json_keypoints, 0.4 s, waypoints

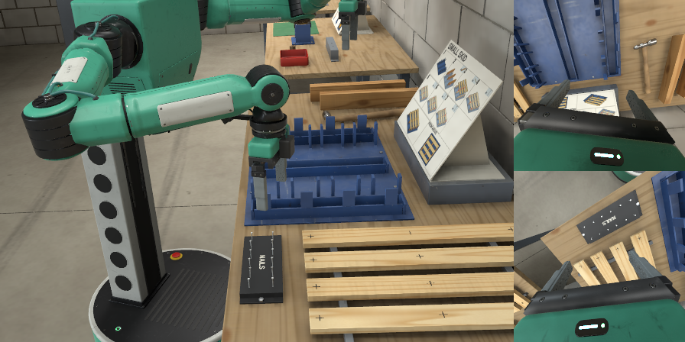R 556 -433 234, 0 0 -100, 0 100 0, 110. L 569 287 354, 0 0 -100, 0 100 0, 110. Base. Camera 874 -1326 749, -32 83 -45, 94 33 -6
{"right": {"points": [555.9, -432.8, 353.7, 555.6, -497.8, 233.8, 555.7, -367.8, 233.7]}, "left": {"points": [568.9, 287.3, 473.8, 568.8, 352.3, 353.8, 568.5, 222.3, 353.8]}, "base": [0.0, 0.0, 0.000]}

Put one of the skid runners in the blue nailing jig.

{"right": {"points": [555.7, -432.3, 353.9, 555.5, -497.4, 233.9, 555.6, -367.4, 233.8]}, "left": {"points": [523.4, 402.8, 424.5, 543.9, 469.8, 307.3, 504.1, 346.1, 301.9]}, "base": [0.1, 0.3, 0.000]}
